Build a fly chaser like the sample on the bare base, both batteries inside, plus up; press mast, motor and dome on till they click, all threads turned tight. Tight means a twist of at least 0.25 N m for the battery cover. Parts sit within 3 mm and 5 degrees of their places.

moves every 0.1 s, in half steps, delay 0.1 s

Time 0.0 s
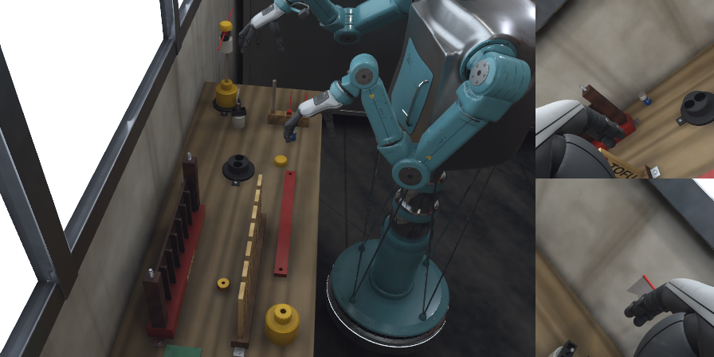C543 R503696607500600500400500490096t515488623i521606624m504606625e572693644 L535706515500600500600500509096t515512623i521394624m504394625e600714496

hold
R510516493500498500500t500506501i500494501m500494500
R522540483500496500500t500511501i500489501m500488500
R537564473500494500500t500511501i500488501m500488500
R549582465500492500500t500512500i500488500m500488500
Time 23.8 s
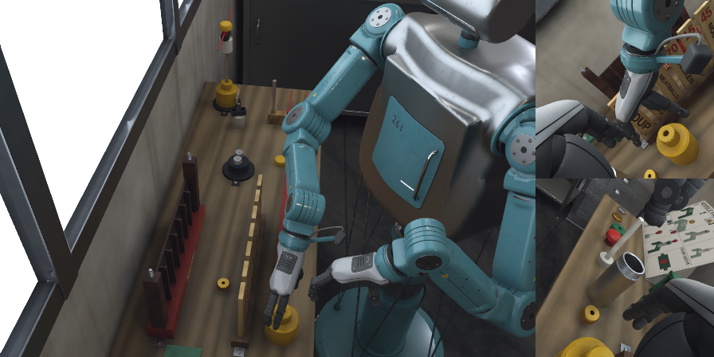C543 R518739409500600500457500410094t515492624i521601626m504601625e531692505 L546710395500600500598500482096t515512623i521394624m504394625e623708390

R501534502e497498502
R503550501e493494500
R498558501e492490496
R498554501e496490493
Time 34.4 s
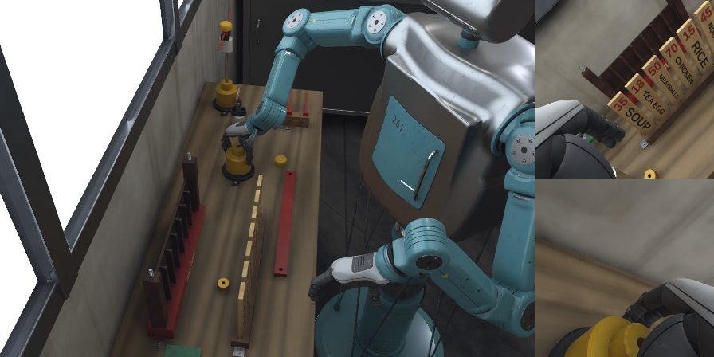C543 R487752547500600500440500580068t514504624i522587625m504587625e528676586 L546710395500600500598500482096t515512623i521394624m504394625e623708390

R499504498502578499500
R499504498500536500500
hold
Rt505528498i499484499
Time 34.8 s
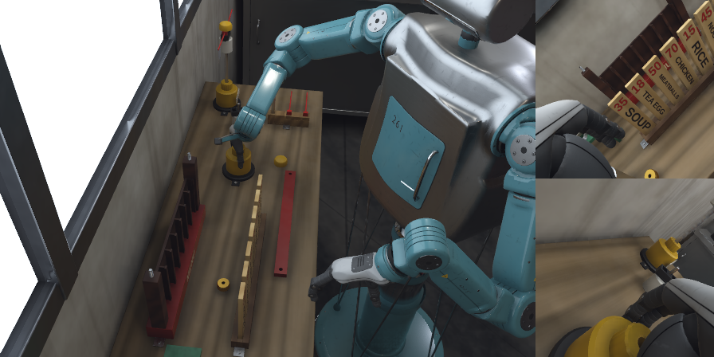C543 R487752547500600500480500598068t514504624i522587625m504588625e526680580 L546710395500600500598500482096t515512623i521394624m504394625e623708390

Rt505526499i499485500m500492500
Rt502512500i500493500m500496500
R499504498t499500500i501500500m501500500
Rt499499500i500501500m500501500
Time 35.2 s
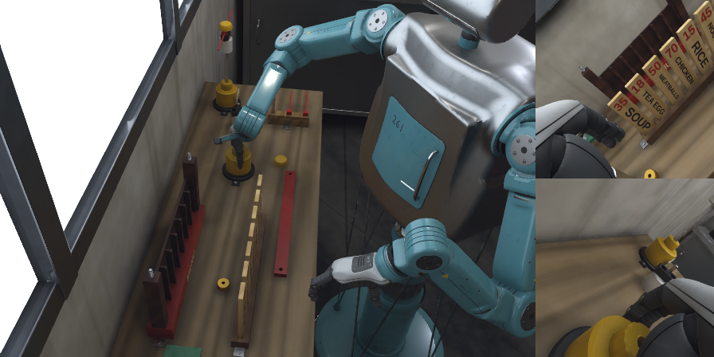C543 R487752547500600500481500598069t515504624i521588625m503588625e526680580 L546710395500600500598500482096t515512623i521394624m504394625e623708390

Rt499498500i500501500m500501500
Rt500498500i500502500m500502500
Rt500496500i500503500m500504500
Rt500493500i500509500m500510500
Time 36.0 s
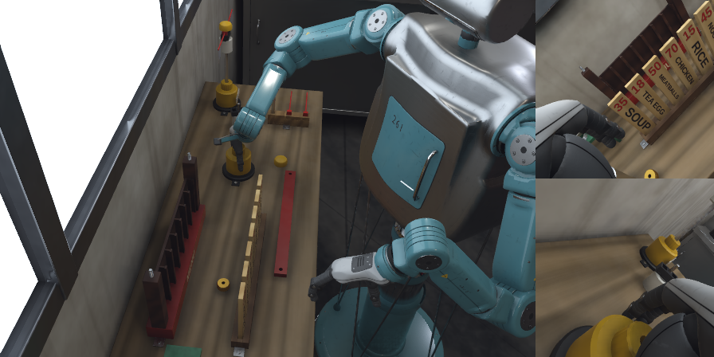C543 R487752547500600500481500598089t515495624i522599625m503599625e526680580 L546710395500600500598500482096t515512623i521394624m504394625e623708390

R499500498500426500500
R500500500501398502500
R502500499501390502500
R502500499500390500500
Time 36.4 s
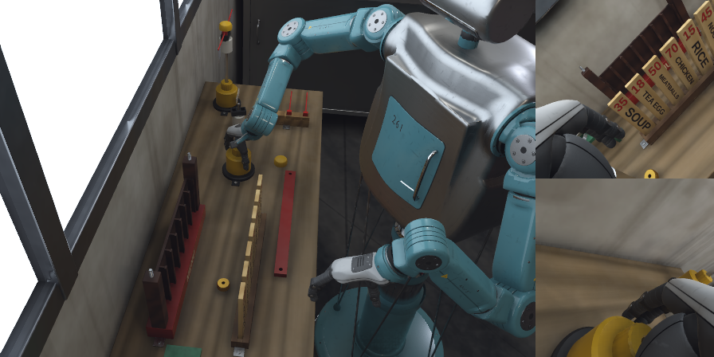C543 R487752546499600501432499573089t515495624i522599625m504599625e530672590 L546710395500600500598500482096t515512623i521394624m504394625e623708390

R502500499500390500500
R502500499500390500500
R502500499499390498500
R503500501499398498500
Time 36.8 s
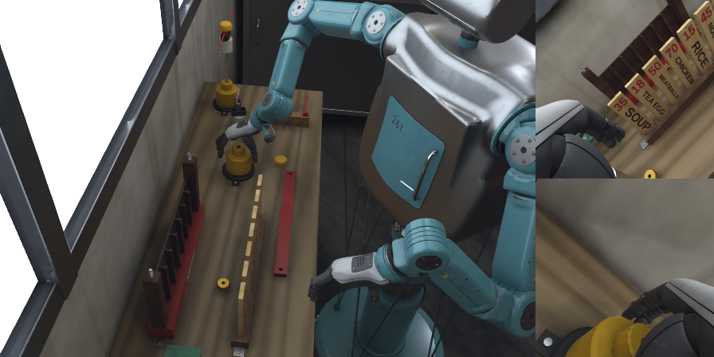C543 R487752546499600501400499501089t515495624i522599625m504599625e537660600 L546710395500600500598500482096t515512623i521394624m504394625e623708390

R502500503499410498500
R501500502499422498500
R498498501498444501500
R497498499498466501500
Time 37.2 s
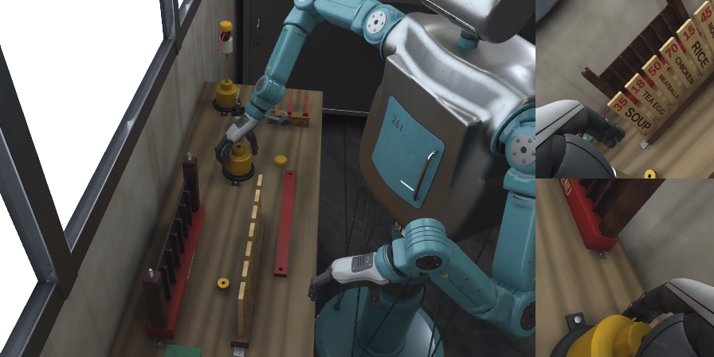C543 R488752546500600501418500442089t515495624i522599625m504599625e539655603 L546710395500600500598500482096t515512623i521394624m504394625e623708390

R500500500500478500500
R500500500500480500500
R500500500500480500500
R500500500500480500500
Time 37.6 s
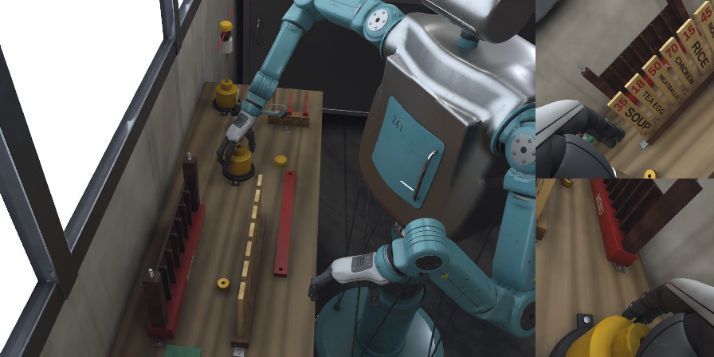C543 R488752546500600500428500430089t515495624i522599625m504599625e538654603 L546710395500600500598500482096t515512623i521394624m504394625e623708390

R502500499500480500500e487490492 Le498500501
R500502500500480500500
R498500501500480500500
R501502502502480499500
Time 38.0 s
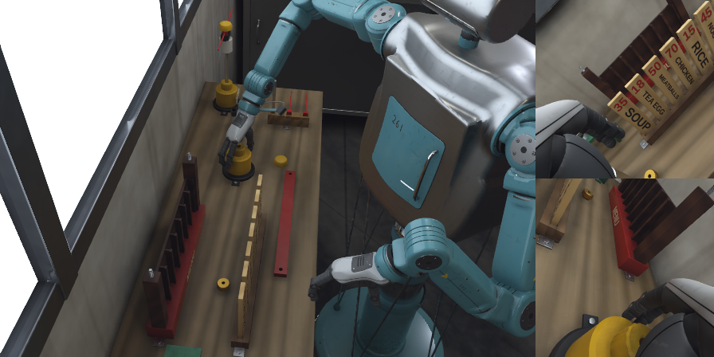C543 R487752546499600500441500420089t515495624i522599625m504599625e536653601 L546710395500600500598500482096t515512623i521394624m504394625e623708390

R501500502500476500500
R500500500500462500500
R500500500500450500500
R501498497498446501500
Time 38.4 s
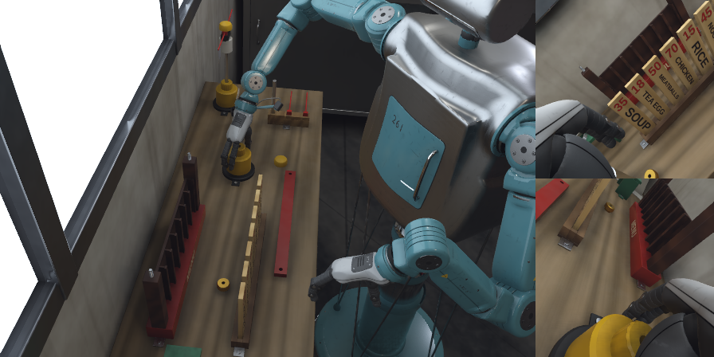C543 R488752546500600500460500408089t515495624i522599625m504599625e535655600 L546710395500600500598500482096t515512623i521394624m504394625e623708390

R502498499498440501500
R501500502500420500500
R499500503502400499500
R498500501502392499500
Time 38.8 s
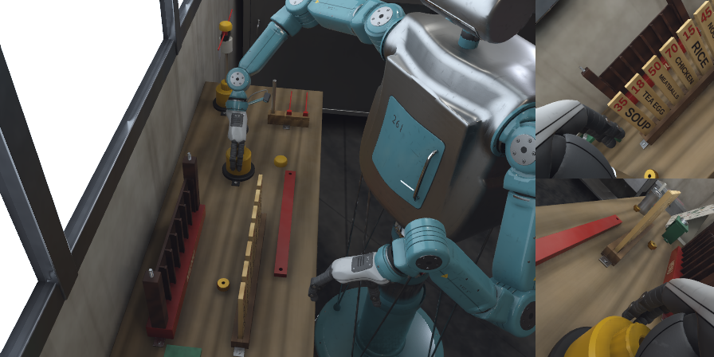C543 R488752546499600499511499401089t515495624i522599625m504599625e529660594 L546710395500600500598500482096t515512623i521394624m504394625e623708390

R500500500500390500500
R501502502500390500500
R499500503503390501500
R497500502503390501500
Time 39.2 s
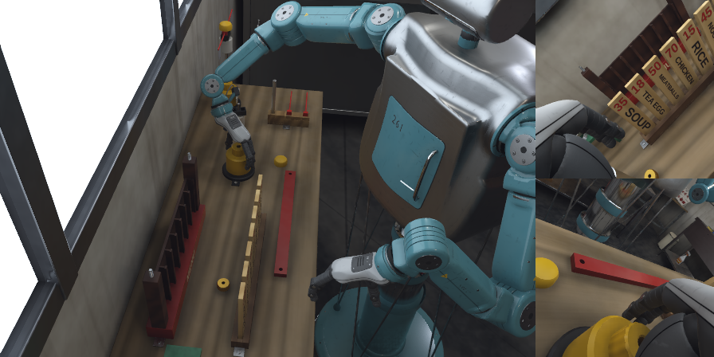C543 R488752547500600498579499439089t515495624i522599625m504599625e519667580 L546710395500600500598500482096t515512623i521394624m504394625e623708390

R497500502503388501500e464502438
R497500502503388501500
R497500502504400502500
R498500501503438501500
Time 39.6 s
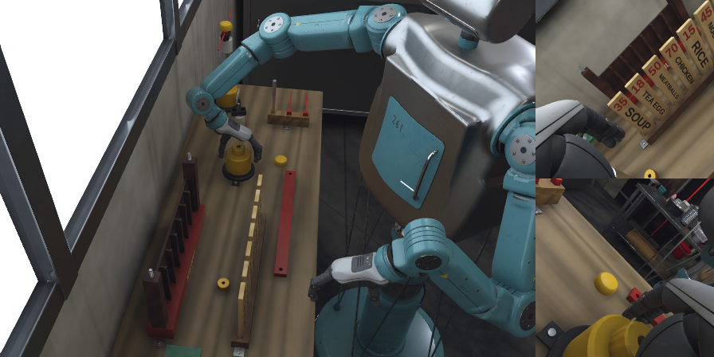C543 R488752547501600499599499515089t515495624i522599625m504599625e513667570 L546710395500600500598500482096t515512623i521394624m504394625e623708390

hold
hold
Rt500502500i499499500m501499500
Rt500506500i499494500m501495500
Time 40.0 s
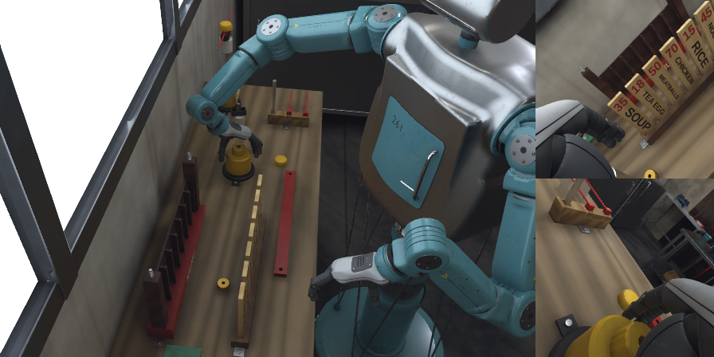C543 R487752547501600500595499532089t515495624i521599625m504599625e512667569 L546710395500600500598500482096t515512623i521394624m504394625e623708390

Rt500506500
Rt500506500i500495500m500495500
Rt500506500i500495500m500495500
Rt500506500i500495500m500495500
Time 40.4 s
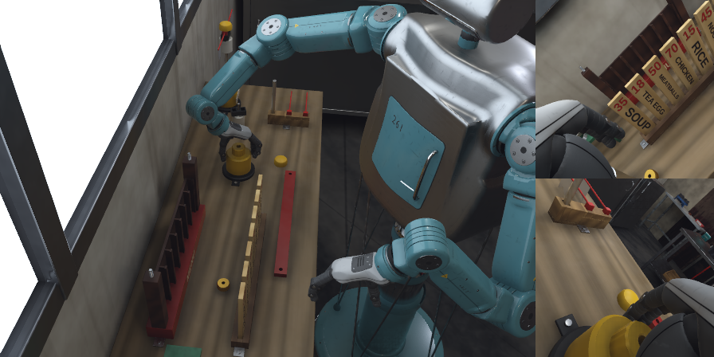C543 R487752547501600500595499532074t516502624i521592625m504593625e512667569 L546710395500600500598500482096t515512623i521394624m504394625e623708390

Rt500501500i500495500m500495500
Ri501500500m500495500
Rt500503500i500499500m499500500
Rt500515500i500492500m500498500
Rt501525499i499485500m500494500
Rt501530497i500481499m500491499
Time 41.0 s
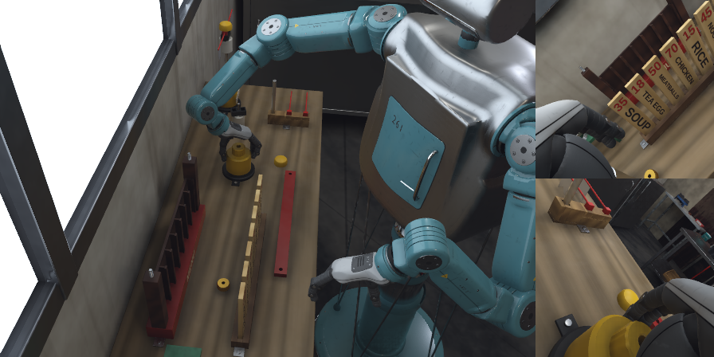C543 R487752547501600500595499532070t515505624i521589625m504589625e512667569 L546710395500600500598500482096t515512623i521394624m504394625e623708390

Rt501528497
R502502499500528500500t501529497i499481499m500490499
R503502501500570500500
R504502499498600501500e517498537
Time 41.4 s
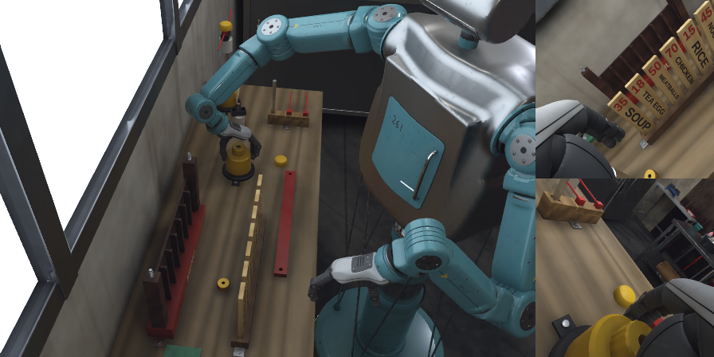C543 R487752547500600500600500509068t515505624i521589625m504588625e513668571 L546710395500600500598500482096t515512623i521394624m504394625e623708390

R503502498500610500500
R503502498500610500500
R503502498500610500500
R502502496498610501500
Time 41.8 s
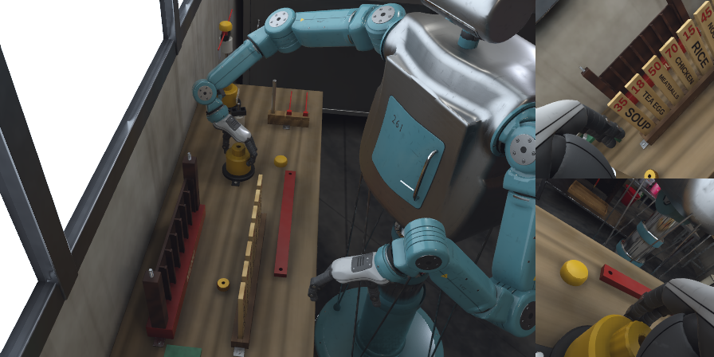C543 R488752547500600500576500435068t515505624i521588625m504588625e520666583 L546710395500600500598500482096t515512623i521394624m504394625e623708390

R502502496498610501500e549470571
R501502497498610501500
R499502496498610501500
R499502496498596501500
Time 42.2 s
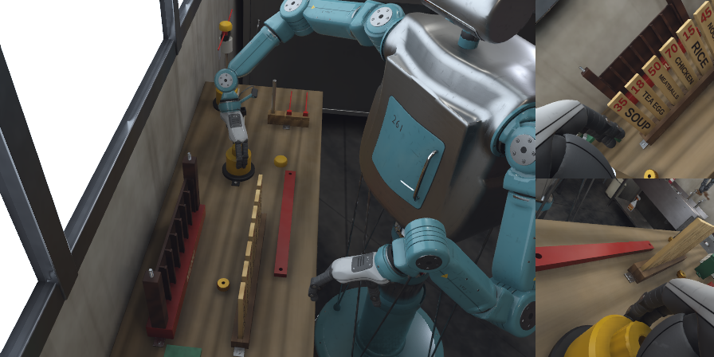C543 R488752547500600500515500401068t515505624i521588625m504588625e528661594 L546710395500600500598500482096t515512623i521394624m504394625e623708390

R499500496498574501500
R501502497500560500500
R499502498500556500500
R499502498500546500500
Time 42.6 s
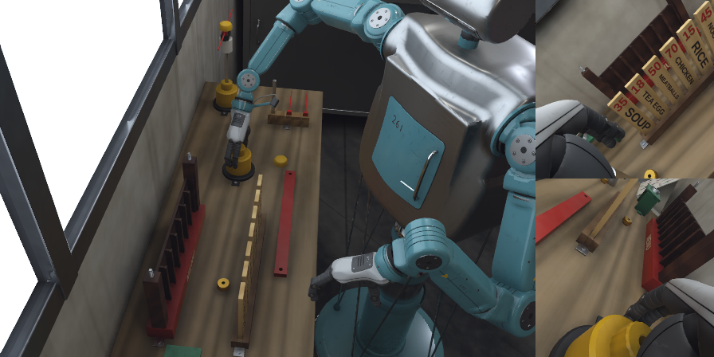C543 R488752547500600500457500410068t515505624i521588625m504588625e536655601 L546710395500600500598500482096t515512623i521394624m504394625e623708390

R499502498500530500500
R499502498500522500500
R499502498500520500500
R499502498500518500500t503530497m501491499
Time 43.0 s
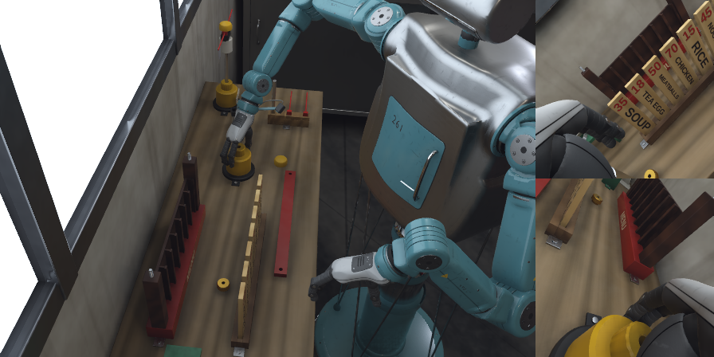C543 R488752546500600500440500420068t514505624i521588625m504588625e537653602 L546710395500600500598500482096t515512623i521394624m504394625e623708390

R499502498500518500500
R499502498500520500500
R499502498500520500500
R499502498501520502500
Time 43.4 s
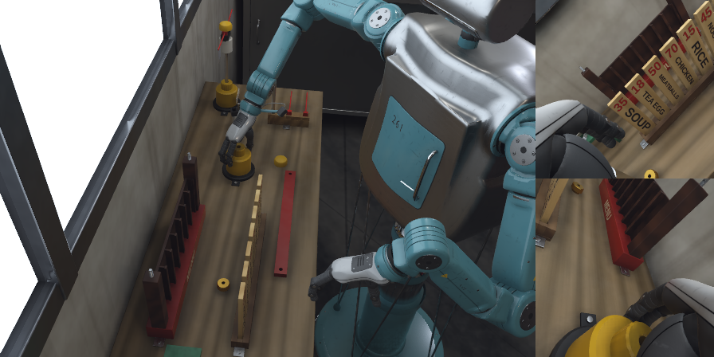C543 R488752546500600499429500429068t514505624i521588625m504588625e538654603 L546710395500600500598500482096t515512623i521394624m504394625e623708390

R498502497501520502500
R498502497500522500500
R499502498500536500500
R496502498500560500500t505530497
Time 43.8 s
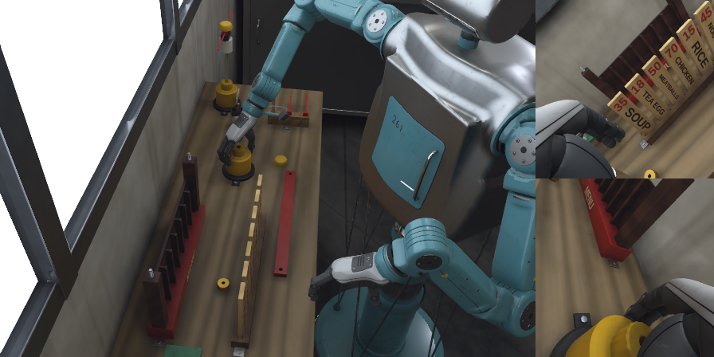C543 R488752546500600500417500444068t514505624i521588625m504588625e539655603 L546710395500600500598500482096t515512623i521394624m504394625e623708390

R496502498501576502500e488518489
R496502498501590502500
R496502498501602502500
R494502499501610502500
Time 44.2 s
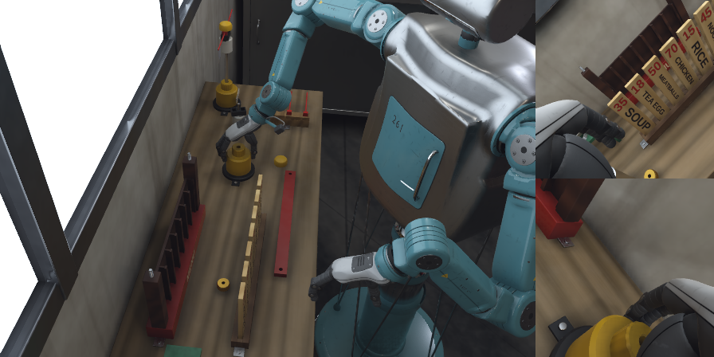C543 R487752546500600500400500504068t515505624i521588625m504588625e535661600 L546710395500600500598500482096t515512623i521394624m504394625e623708390

R494502499500612500500
R496500501502612499500
R496502501503608501500
R497502499503594501500
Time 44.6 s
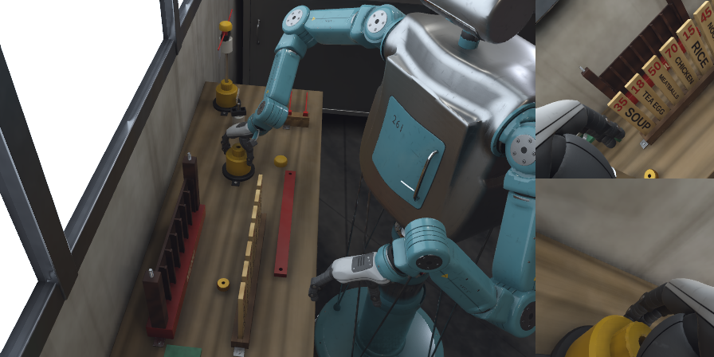C543 R487753546500600500426500568068t514505624i521588625m504588625e531670592 L546710395500600500598500482096t515512623i521394624m504394625e623708390

R498500501502578499500t507530497e478534452
R499500503502564499500
R501500502502554499500t511529497m499490499
R501500502502534499500
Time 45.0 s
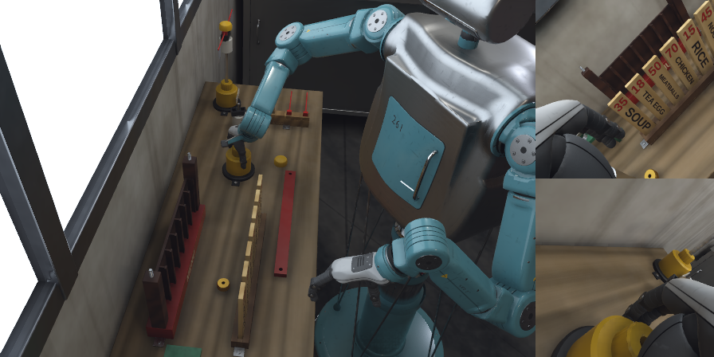C543 R487753546500600500474500597068t508506624i523588625m505590625e526679581 L546710395500600500598500482096t515512623i521394624m504394625e623708390

Rt517529497i496481499m499489499
R501500502
Rt520529497m498489499
Rt516524498i497485499m499491499
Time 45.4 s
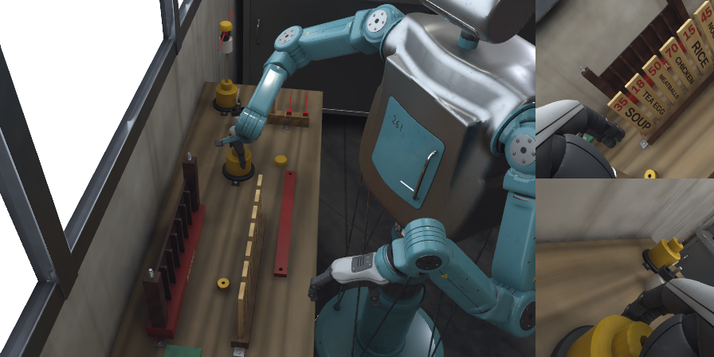C543 R487753546500600501477499597068t507506624i524588625m505590625e526680580 L546710395500600500598500482096t515512623i521394624m504394625e623708390

Rt506509501i498494500m499497500
R501500502500508500500t499500500i500501500m501500500
Rt500499500m500501500
Rt500499500i500502500m500502500
Rt501499500i500502500m500503500
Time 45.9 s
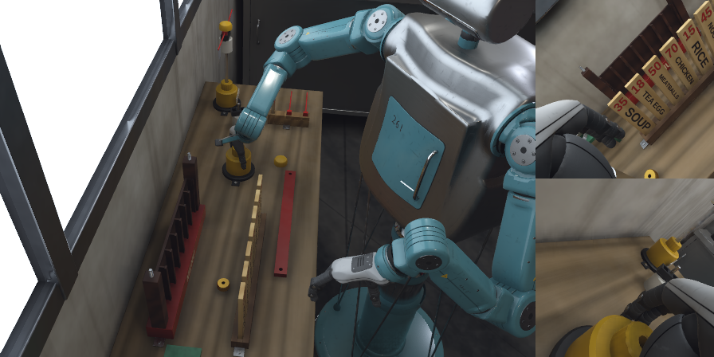C543 R487753547500600501480499598071t506503623i524589625m505591625e526680580 L546710395500600500598500482096t515512623i521394624m504394625e623708390

Rt502495500i500506500m500505500
Rt506490500i499509500m500509500
Rt507491501i498507500m499506500
R499500498t506495501i498504500
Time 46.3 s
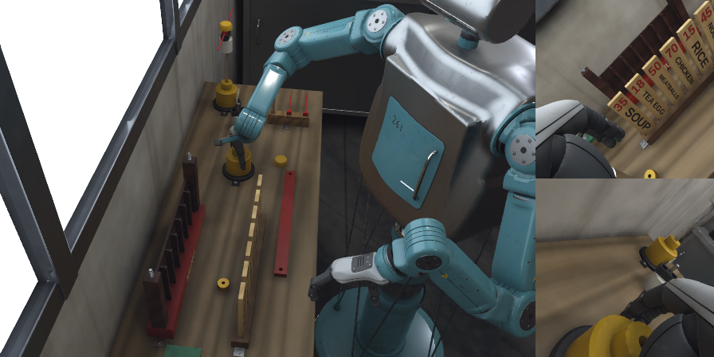C543 R487753547500600501481499598086t509496624i523597626m505598625e526680580 L546710395500600500598500482096t515512623i521394624m504394625e623708390

Rt504500501i498501500
hold
R500498500t501501500
R500476500
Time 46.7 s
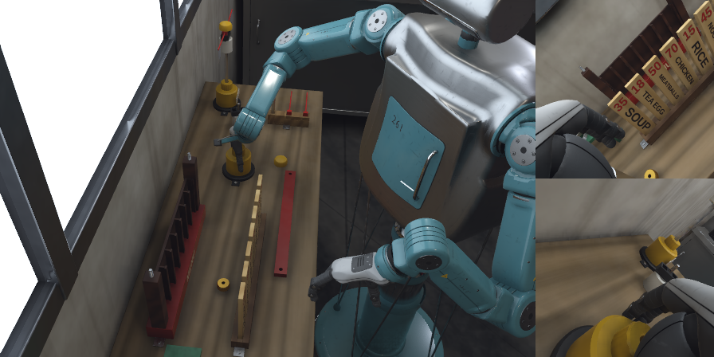C543 R487753547500600501481499598090t514494625i521600625m505599625e525680580 L546710395500600500598500482096t515512623i521394624m504394625e623708390

R500450500500498500500
R498432501500488500500
R498428501500476500500
R495438496500458500500
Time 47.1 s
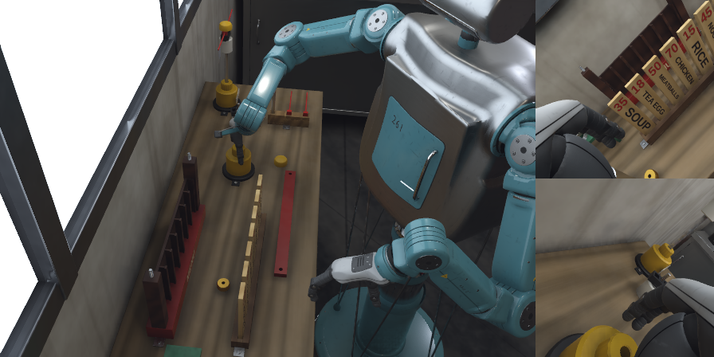C543 R487742547500600501475499597090t515494625i521600625m504599625e525674584 L546710395500600500598500482096t515512623i521394624m504394625e623708390

R492454491500440500500
R487464484500432500500
R485468481500430500500e511456531
R482470480499430498500
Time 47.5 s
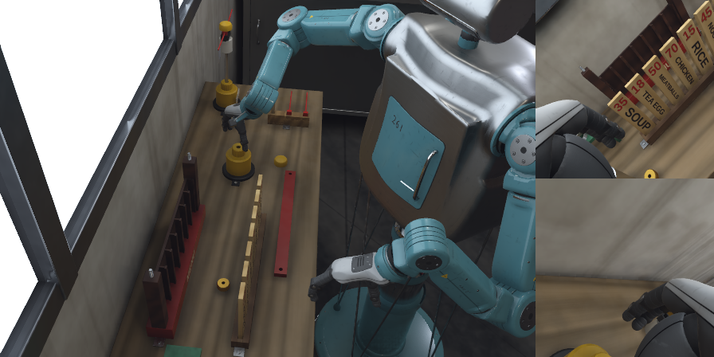C543 R485732544499600501436499577090t515494625i521600625m504599625e527666591 L546710395500600500598500482096t515512623i521394624m504394625e623708390

R480470480499432498500
R481472479500432500500
R481472479500430500500
R481472479500430500500
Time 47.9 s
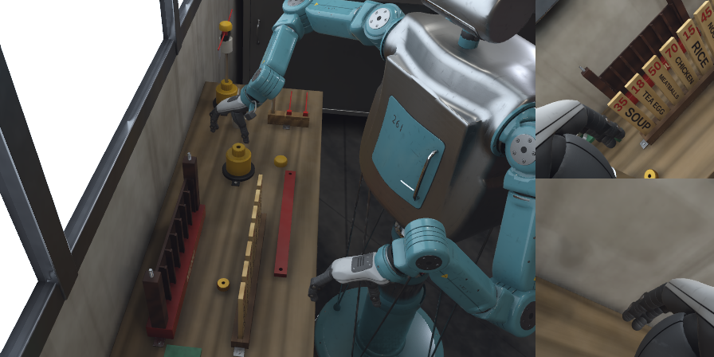C543 R481726540500600501407500536090t515494625i521600625m504599625e531658597 L546710395500600500598500482096t515512623i521394624m504394625e623708390

R481470479500432500500
R481468479500432500500
R481468482499430498500
R482470483499430498500
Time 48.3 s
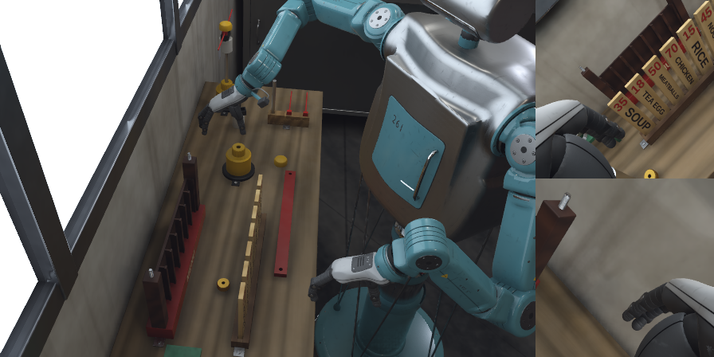C543 R477719535500600501401500486090t515494625i521600625m504599625e535651601 L546710395500600500598500482096t515512623i521394624m504394625e623708390

R483468482498430501500
R482468480498430501500
R483470482500434500500
R490480488500456500500
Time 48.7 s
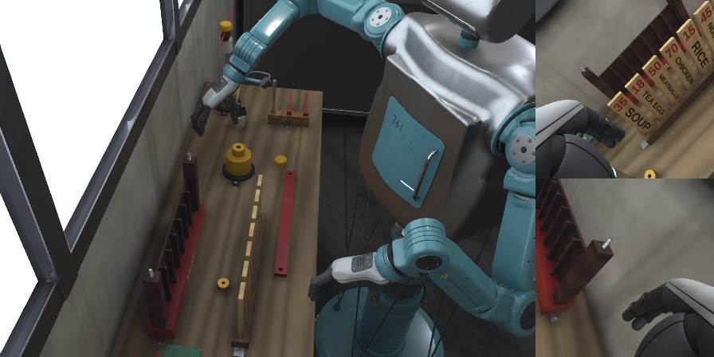C543 R473713532500600500420500440090t515494625i521600625m504599625e536649602 L546710395500600500598500482096t515512623i521394624m504394625e623708390

R497492495
R500500500500496500500
hold
hold
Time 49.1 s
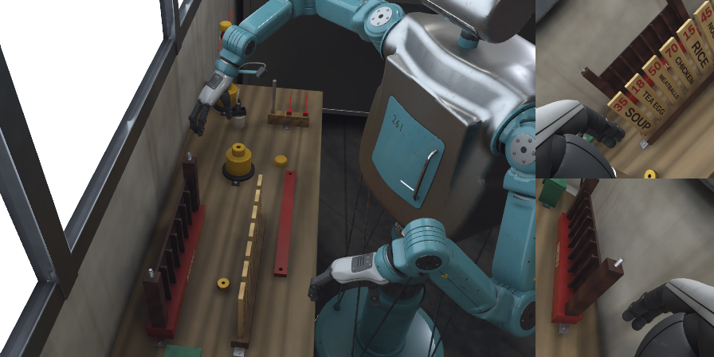C543 R472711531500600500429500429090t515494625i521600625m504599625e535649601 L546710395500600500598500482096t515512623i521394624m504394625e623708390

R502500499
hold
B500499497
B499497488
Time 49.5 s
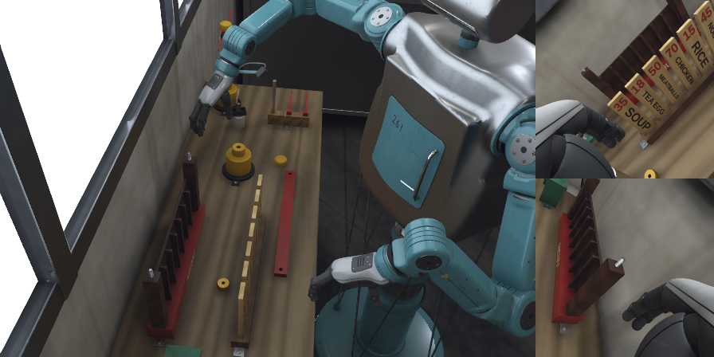C543 R472711531500600500429500430090t515494625i521600625m504599625e535649602 L546710395500600500598500482096t515512623i521394624m504394625e623708390

B498495474
B498492460
B497490448
B496488439
